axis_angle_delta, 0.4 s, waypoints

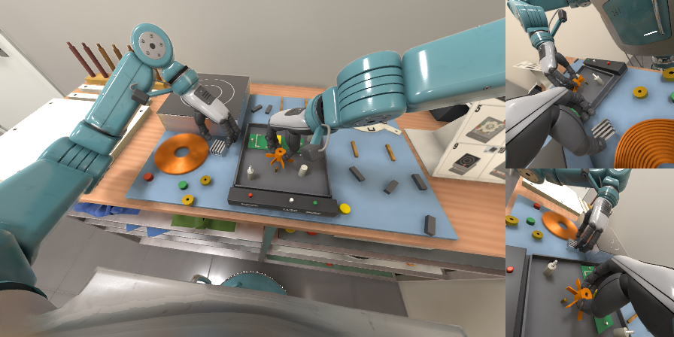R 445 -23 77, 1 0 -100, 71 71 0, 18, tips 15 30 124, 24 62 125, 6 64 125. L 482 144 60, 0 0 -100, 19 98 0, 45, tips 15 -17 124, 24 -77 125, 6 -77 125. Base. Camera 169 9 389, 57 7 -82, 13 -99 0

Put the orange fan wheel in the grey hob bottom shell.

right position: -2.4 0.5 -0.4; rotation: 0.50 0.69 0.52 0.8; gripper: 0.3; thumb: 0.0 0.8 -0.2; index: -0.1 -0.4 -0.1; middle: 0.0 -0.3 -0.1
left position: 0.0 0.0 0.0; gripper: 4.5; thumb: 0.0 0.0 0.0; index: 0.0 0.0 0.0; middle: 0.0 0.0 0.0
base: 0.0 0.0 0.0
